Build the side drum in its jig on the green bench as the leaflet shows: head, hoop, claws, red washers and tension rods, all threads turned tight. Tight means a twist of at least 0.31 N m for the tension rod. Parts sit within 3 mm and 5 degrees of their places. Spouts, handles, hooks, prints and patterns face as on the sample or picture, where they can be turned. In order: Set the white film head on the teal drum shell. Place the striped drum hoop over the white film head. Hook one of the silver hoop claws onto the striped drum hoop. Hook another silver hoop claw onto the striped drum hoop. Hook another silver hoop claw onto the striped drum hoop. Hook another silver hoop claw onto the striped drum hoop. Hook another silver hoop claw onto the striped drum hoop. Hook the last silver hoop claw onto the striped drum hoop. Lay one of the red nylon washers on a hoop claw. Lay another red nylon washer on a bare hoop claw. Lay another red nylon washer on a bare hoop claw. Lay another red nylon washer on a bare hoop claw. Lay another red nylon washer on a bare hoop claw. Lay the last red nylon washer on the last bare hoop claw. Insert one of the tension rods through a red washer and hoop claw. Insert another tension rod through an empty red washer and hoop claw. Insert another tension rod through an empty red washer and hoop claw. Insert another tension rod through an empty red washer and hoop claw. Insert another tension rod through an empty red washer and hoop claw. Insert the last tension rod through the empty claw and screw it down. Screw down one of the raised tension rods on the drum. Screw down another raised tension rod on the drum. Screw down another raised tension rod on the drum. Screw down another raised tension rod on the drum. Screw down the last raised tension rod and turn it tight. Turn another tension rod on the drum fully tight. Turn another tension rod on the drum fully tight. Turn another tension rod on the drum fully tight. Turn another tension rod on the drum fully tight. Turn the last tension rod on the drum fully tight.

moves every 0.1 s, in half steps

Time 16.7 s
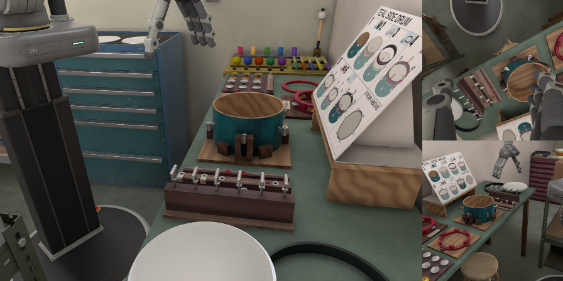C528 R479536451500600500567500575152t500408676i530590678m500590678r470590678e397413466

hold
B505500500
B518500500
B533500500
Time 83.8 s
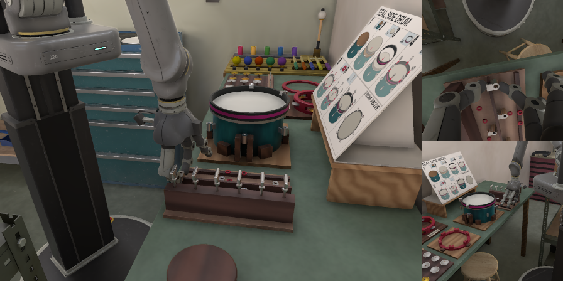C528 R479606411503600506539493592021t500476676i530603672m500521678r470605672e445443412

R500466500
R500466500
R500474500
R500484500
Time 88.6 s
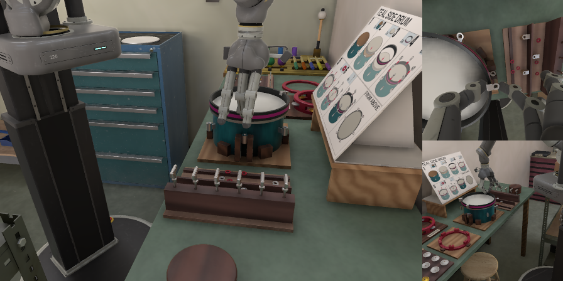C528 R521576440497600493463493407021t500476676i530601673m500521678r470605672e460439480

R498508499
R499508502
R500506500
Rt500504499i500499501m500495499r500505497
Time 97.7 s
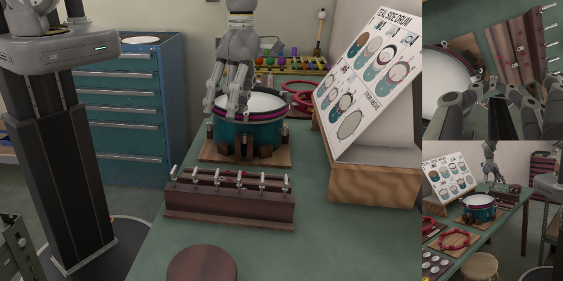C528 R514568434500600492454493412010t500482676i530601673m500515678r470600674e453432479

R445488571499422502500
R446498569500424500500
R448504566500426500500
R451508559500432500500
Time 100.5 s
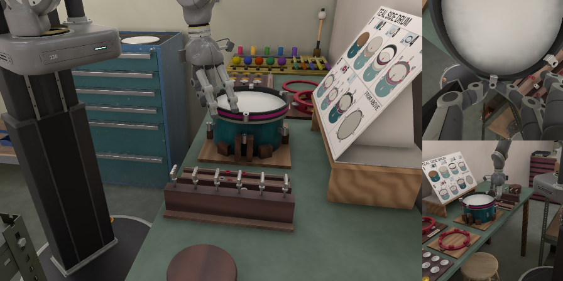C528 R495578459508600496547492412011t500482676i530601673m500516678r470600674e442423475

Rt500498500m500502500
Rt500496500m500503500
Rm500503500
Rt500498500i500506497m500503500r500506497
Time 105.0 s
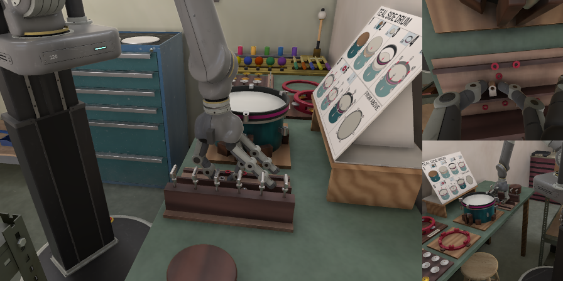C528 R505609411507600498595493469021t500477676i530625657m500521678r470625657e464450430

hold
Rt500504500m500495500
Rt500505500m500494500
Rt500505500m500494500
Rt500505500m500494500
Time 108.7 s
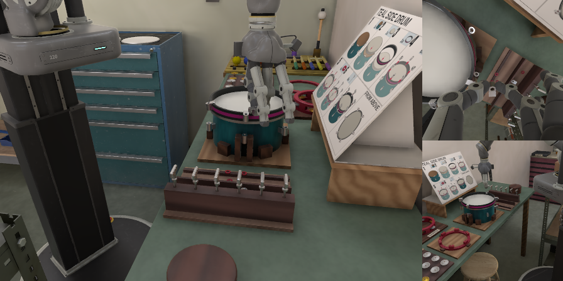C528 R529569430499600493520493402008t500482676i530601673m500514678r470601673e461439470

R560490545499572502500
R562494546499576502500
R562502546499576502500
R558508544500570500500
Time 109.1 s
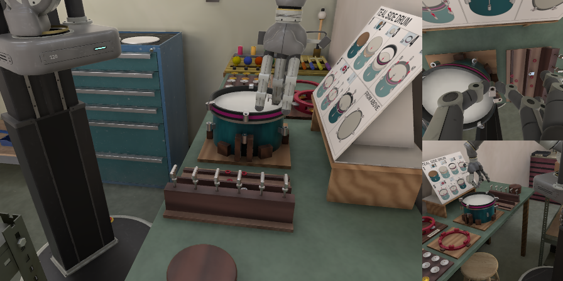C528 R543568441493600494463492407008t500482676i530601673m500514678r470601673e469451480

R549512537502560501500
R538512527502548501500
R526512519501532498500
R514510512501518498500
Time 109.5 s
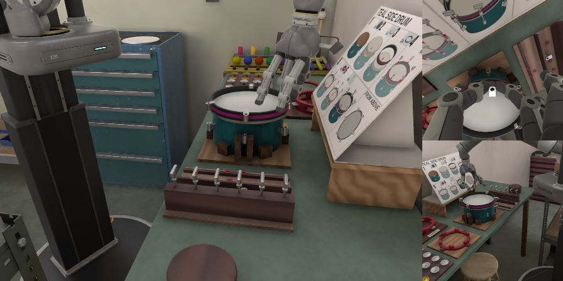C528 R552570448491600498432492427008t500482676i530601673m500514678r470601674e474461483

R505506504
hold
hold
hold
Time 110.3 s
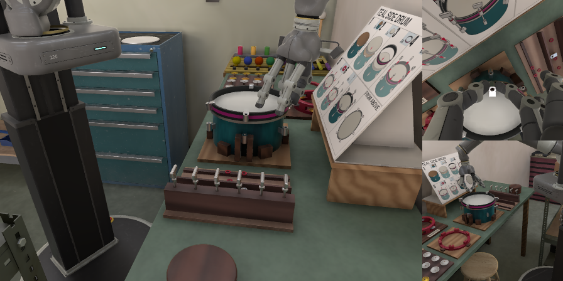C528 R553573448491600499430493429008t500482676i530601673m500514678r470601674e475463483

R497510501
R495510502
R496508503
R497508501
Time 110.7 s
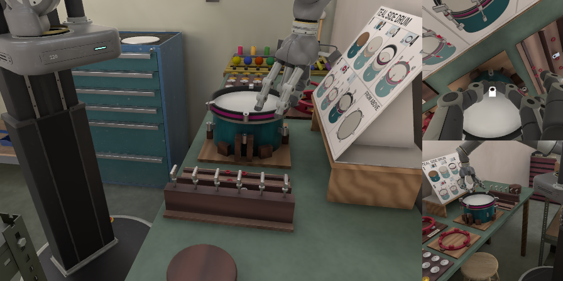C528 R552575449491600499430493429008t500482676i530601673m500514678r470601674e476463483

R500508500
R500508500500502500500
R500508500
R498508499
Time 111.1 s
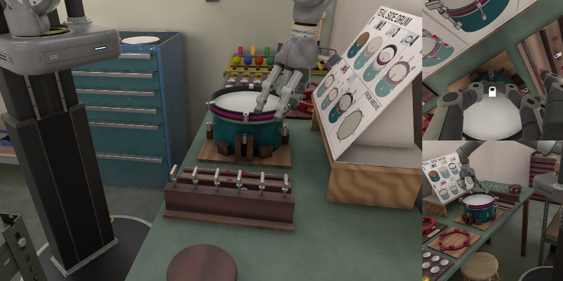C528 R552577449491600499429493430008t500482676i530601673m500514678r470601674e476465483

R498506499
Rt500504499i500499500m500494498r500499500
Rt500501499i500499500m500498499r500499500
R500500500t500499500i500501500m500501500r500501500
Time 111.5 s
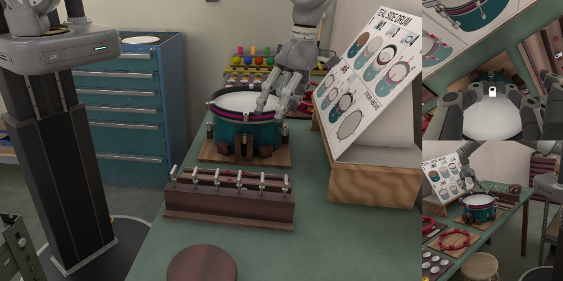C528 R552578449491600499429493430010t500482676i530600673m500515678r470600674e476465483

Rt500498500i500501500m500502500r500501500
Rt500497500m500503500
Rt500496500m500504500
Ri500504498m500504500r500504498
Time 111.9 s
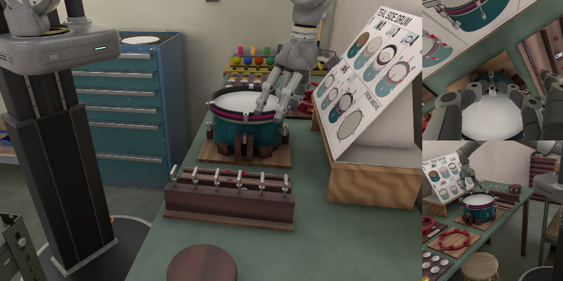C528 R552578449491600499429493430015t500479676i530601673m500518678r470601674e476465483

Rt500498500i500513492r500513492
Ri500516490r500516490
Ri500516489r500514490
Ri500511491r500511491
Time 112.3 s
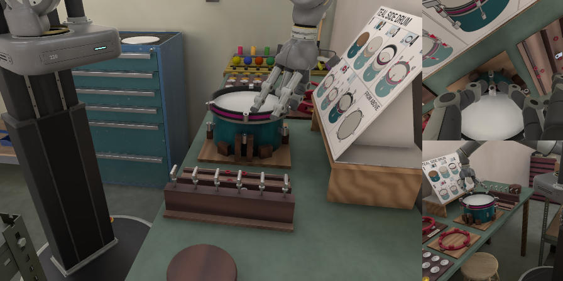C528 R552578449491600499429493430020t500477676i530619662m500520678r470618663e476465483

Ri500507494r500505496
Ri500504496r500505496
Ri500503498r500505496
Rr500504496
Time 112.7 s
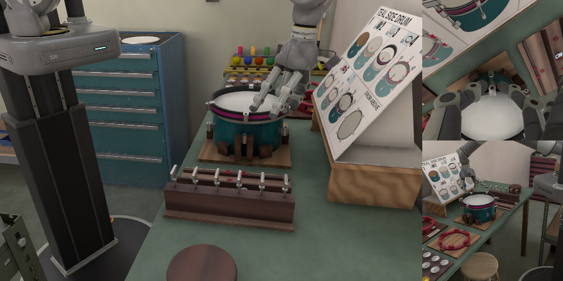C528 R552578449491600499429493430020t500477676i530625657m500520678r470622659e476465483

hold
R500494500r500502498
R498486499
R495476493500502500500
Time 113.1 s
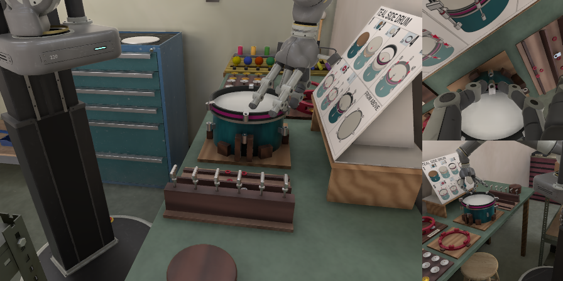C528 R552576449491600499429493430020t500477676i530625657m500520678r470625657e476464483

R489468486500508500500t500499500m500501500
R481468471498516499500
R473474455498524499500
R463492439500534500500
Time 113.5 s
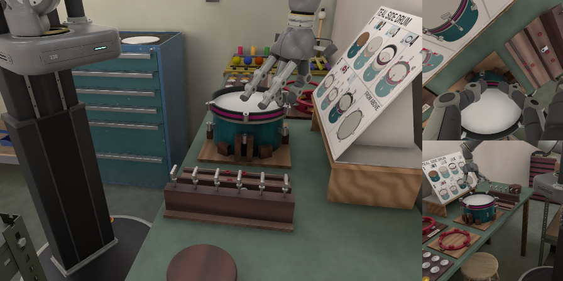C528 R547570441492600499419493442021t500477676i530625657m500521678r470625657e473459482

R456512427500540500500
R454528422498542499500
R454538422496542498500
R453544423496542498500
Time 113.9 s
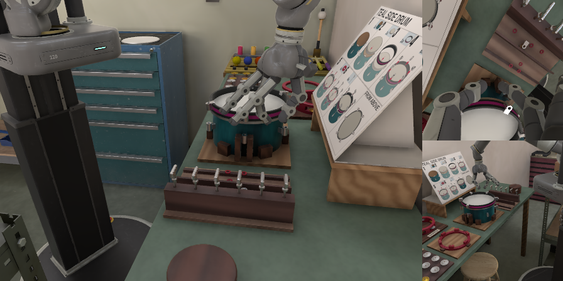C528 R537577424493600500405493471021t500477676i530625657m500521678r470625657e474458477

R452544421498544499500
R452544421497544501500e518528473
R453546423497542501500e518532473
R459552433498536499500e519536471
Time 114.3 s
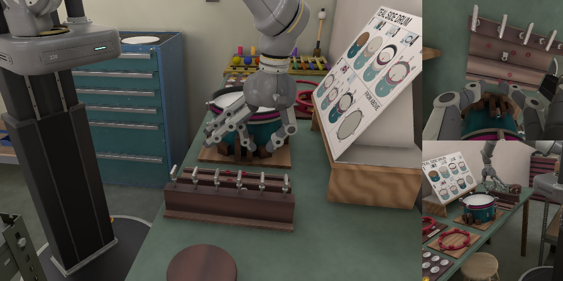C528 R527587407493600502400493504021t500477676i530625657m500521678r470625657e478464470

R464558442498530499500e517536470
R473558455497524501500
R483552472498516499500
R492538485498508499500
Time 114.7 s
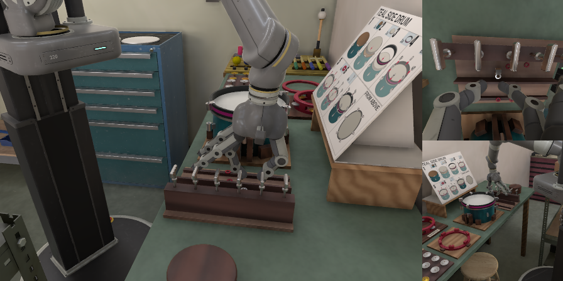C528 R521599398493600502402493520021t500477676i530625657m500521678r470625657e481472464

R495524493
R498512499
hold
hold
hold
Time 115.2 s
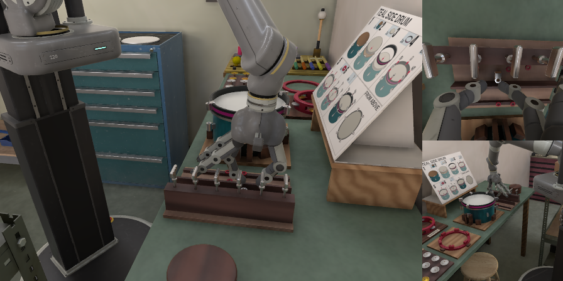C528 R521602397493600501402493520021t500477676i530625657m500521678r470625657e482475463

R500500500
R497502501
R493504501
R487510503
R484518505
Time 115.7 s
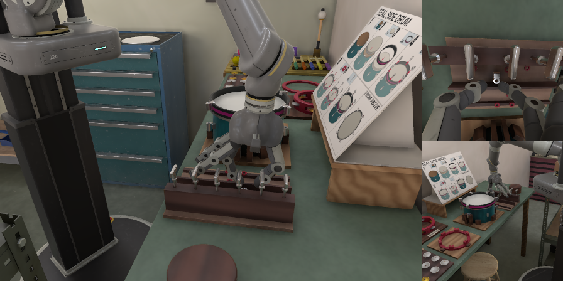C528 R519603398493600501402493520021t500477676i530625657m500521678r470625657e482475464

R485522504
R491524500
R496522500
R499516502
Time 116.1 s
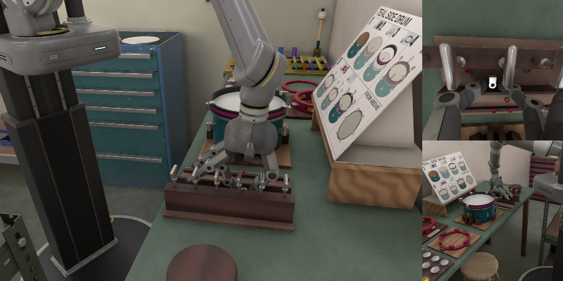C528 R517608398493600501402493520021t500477676i530625657m500521678r470625657e483477463

R499510502t500499500
hold
hold
Rt500504500m500495499
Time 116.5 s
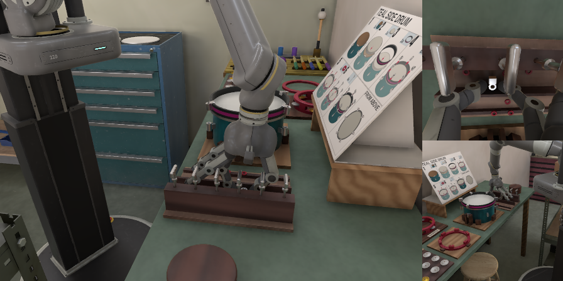C528 R517609398493600501402493520022t500476676i530625657m500521678r470625657e483478463

Rm500494499
Rt500505500m500494500
Rt500505500m500495500
Rt500505500m500495500
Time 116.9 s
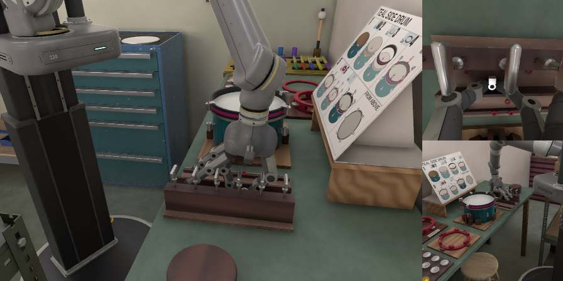C528 R517609398493600501402493520012t500480676i530625657m500516678r470625657e483478463

Rt500502499m500497499r500499501
Rt500504498i500497503m500493497r500494505
Ri500492506r500493506
Rt500507498i500492507m500492497r500492506
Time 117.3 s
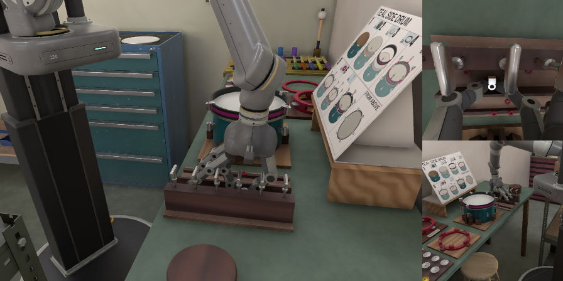C528 R517609398493600501402493520011t500480676i530619662m500514678r470619661e483478463

Rt500506498i500492506r500492506
Ri500492506r500492506
Ri500493505r500492505
Ri500493505r500492505
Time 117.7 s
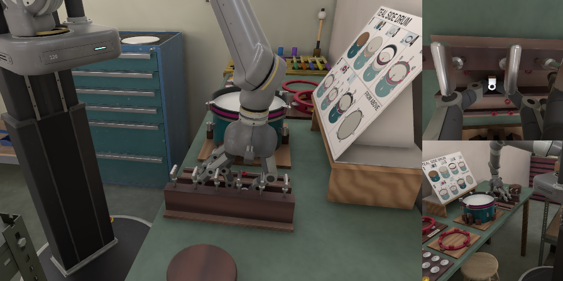C528 R517609398493600501402493520011t500480676i530611668m500514678r470609668e483478463

Ri500494504r500492505
R500498500i500496502r500493504
R500492500r500494503
R500482500i500498501r500496502
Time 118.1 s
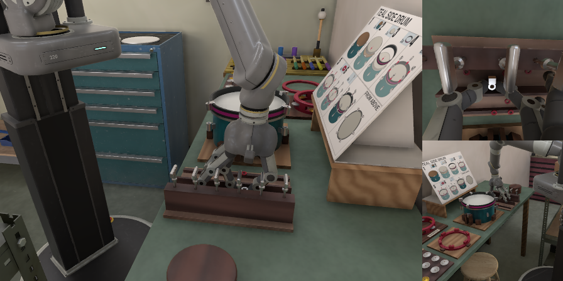C528 R517608398493600501402493520011t500480676i530605671m500514678r470601673e483477463

R500470500t500504498i500497501m500495498r500501500
R499464502t500504499i500500499r500504498
R499468502i500503498r500506497
R501478498i500505497r500506496
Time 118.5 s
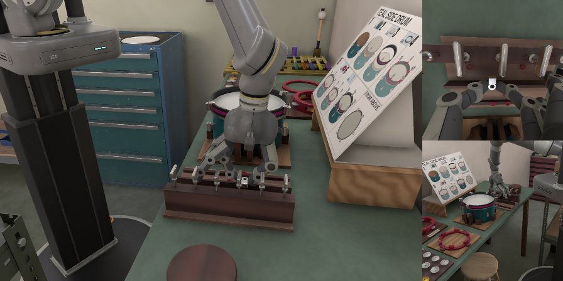C528 R517602399493600501402493520011t500480676i530605671m500515678r470604672e481472465

R501488498i500504498
hold
Ri500502499r500502499
hold
hold
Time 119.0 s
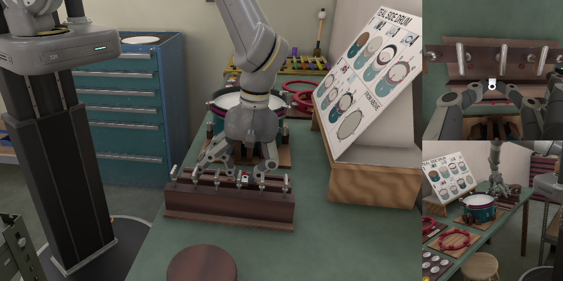C528 R517600398493600501402493520011t500480676i530610668m500515678r470610668e481472465

R498494508500498500500
R496482518500494500500
R494466535500490500500
R491454551500484500500
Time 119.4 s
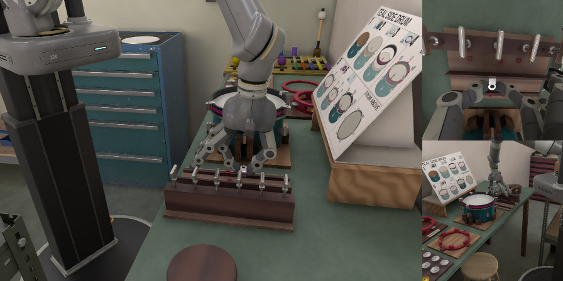C528 R516595404493600501401493514011t500480676i530610668m500515678r470610668e479467468

R488440565497478501500
R488430574497476501500
R485426580499474502500
R485428582499472502500
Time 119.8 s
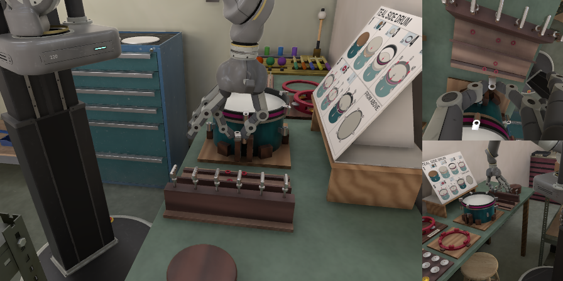C528 R513580421494600498400494495011t500481676i530610668m500515678r470610668e470452481

R485434584499472502500t500505498i500499501m500493498r500498501
R485440590499470502500i500497502r500497502
R484454597499468502500t500506498i500495503m500492497r500495503
R484468601499468502500i500495503r500494503
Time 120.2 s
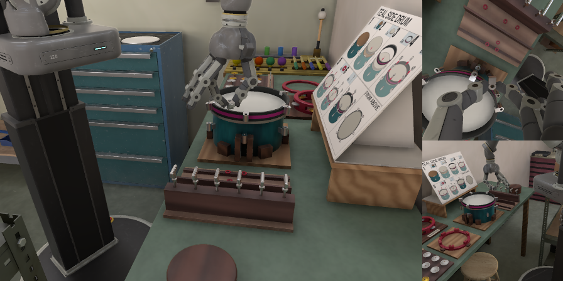C528 R510568441495600495404494472011t500481676i530606671m500515678r470606671e455439493

R484482606499466502500i500495503r500494503
R483492607498464499500i500495502
R481498607498464499500t500504499i500498501m500494498r500500501
R481500607500466500500t500503499i500503498m500495498r500504498
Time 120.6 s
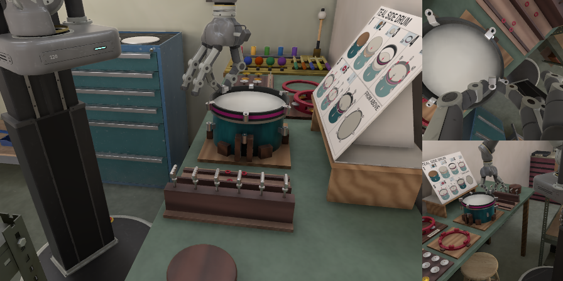C528 R506566465497600493416493447011t500481676i530602673m500515678r470603673e443433502

R482506605500466500500i500506497r500505497
R482510600500468500500i500506497r500505497
R485514586500472500500i500505497r500504497
R488516570500478500500
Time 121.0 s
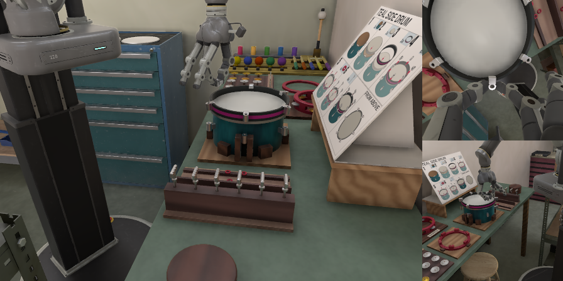C528 R503568484499600491429493430011t500481676i530608670m500515678r470608670e435432509

R492514547500484500500
R496512527500490500500
R497506510i500501499r500502499
R499502502
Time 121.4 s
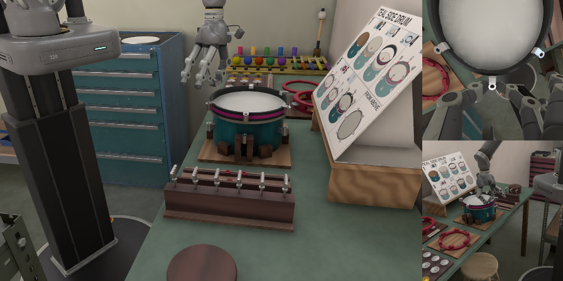C528 R501571491499600491435493424011t500481676i530610668m500515678r470610668e433433512

hold
hold
R500502500
R500506500
R500512500
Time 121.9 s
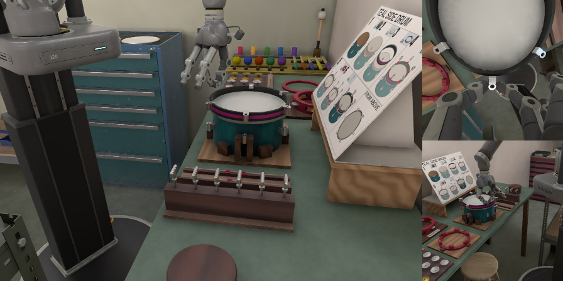C528 R502572492499600491435493425011t500481676i530610668m500515678r470611667e434433512

R501514498
R502512496
R504508497
R504506497
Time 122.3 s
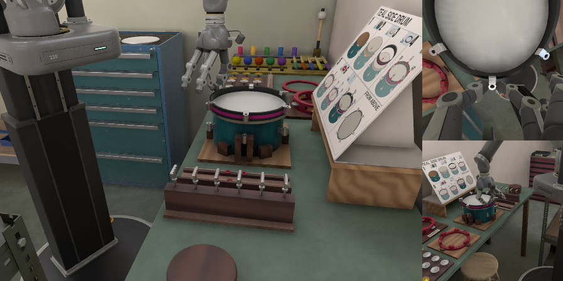C528 R502575491499600491435493425011t500481676i530610668m500515678r470611667e436435513

R501508498
R498508499
R497508501
R497510501
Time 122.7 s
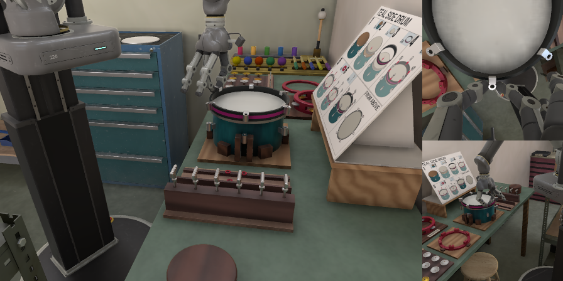C528 R502577491499600491435493424011t500481676i530610668m500515678r470611667e437435513

R497510501
hold
R500502500t500503499m500496499
Rt500501500m500499500
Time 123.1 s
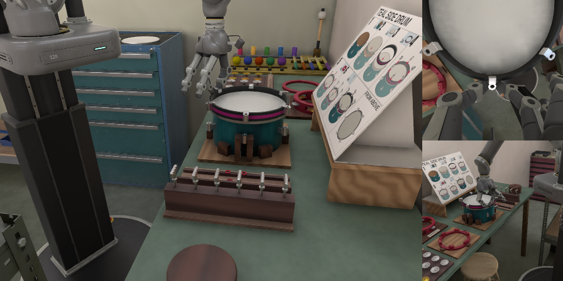C528 R502578491499600491435493425011t500481676i530610668m500515678r470611667e437436514

Rt500499500m500501500
Rt500498500m500502500
Rt500496500m500503500
Rt500495500m500504500
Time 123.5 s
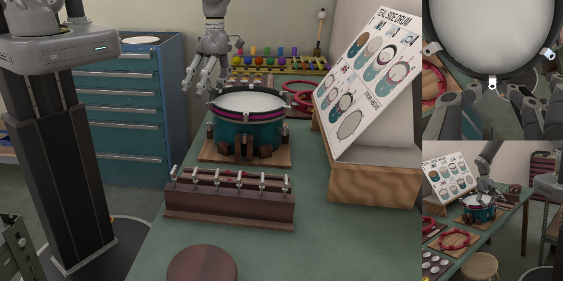C528 R502578491499600491435493425017t500478676i530610668m500518679r470611667e437436514

Rt500497500i500504497m500504500r500504497
Ri500509494r500509494
Ri500510493r500510493
Ri500509493r500509493
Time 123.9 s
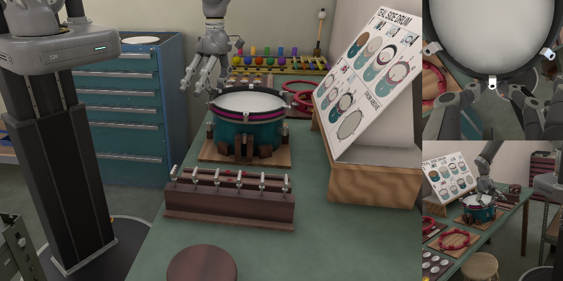C528 R502578491499600491435493425022t500476676i530618663m500521679r470619662e437436514

Ri500506495
Rr500504497
hold
Ri500501499
Ri500501499
Rm500500499
hold
R500498500
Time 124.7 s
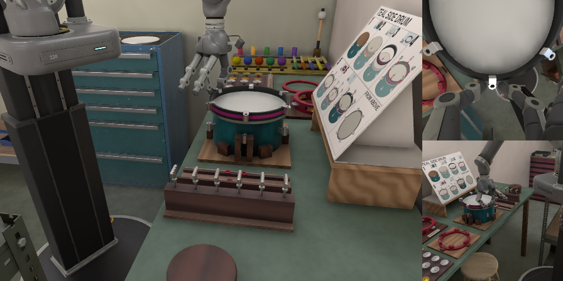C528 R502578491499600491435493425022t500476676i530624657m500521678r470624657e437436514

R498492499
R498486499
R500480500
R500478500
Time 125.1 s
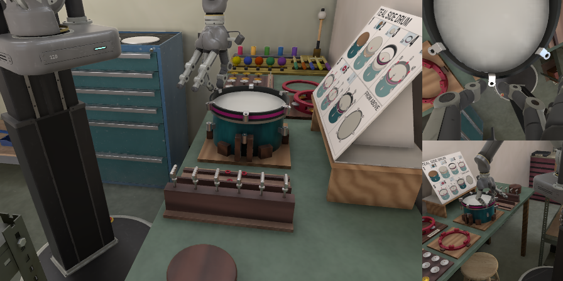C528 R502574491499600491435493425022t500476676i530624657m500521678r470624657e436435513

R500480500
R500484500
R500490500
hold
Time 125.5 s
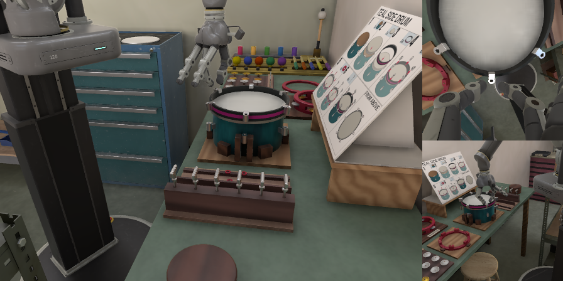C528 R502572491499600491435493425022t500476676i530624657m500521678r470624657e434433512

hold
Rm500501501
Rt500490503m500510503
Rt500468507m500532506
Rt500446503m500549503
Rt500446498m500557497
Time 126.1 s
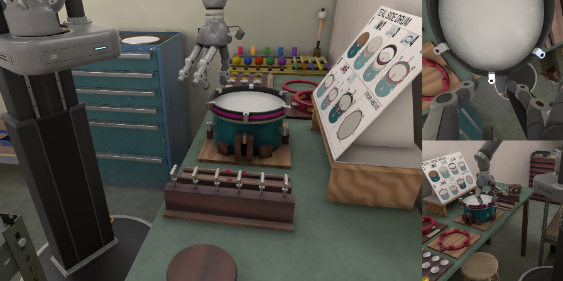C528 R502572491499600491435493425077t500450683i530624657m500550684r470624657e434433512

Rt500457493m500540494
Rt500477494
Rt500488496
Rt500495498
